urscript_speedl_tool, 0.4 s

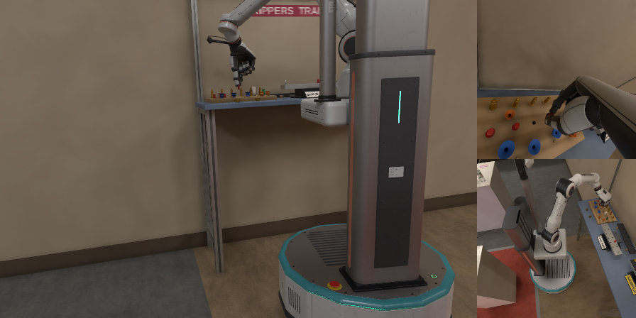R 9 -9 1780, 1 100 4, 43 -4 90, 0, tips 31 53 178, 31 80 176, 8 57 91, -14 53 83, -30 53 78. Base. Camera 934, -1 21 98, 100 5 0

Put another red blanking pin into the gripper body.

speedl(in_tool([-0.189, 0.096, -0.057, 0.00, 0.00, 0.00]), a=5)
rq_move(255)
set_thumb([0.000, 0.000, 0.000])
set_index([0.000, 0.000, 0.000])
set_middle([0.000, 0.000, 0.000])
set_ring([0.000, 0.000, 0.000])
set_little([0.000, 0.000, 0.000])
set_base([0.000, 0.000, 0.000])
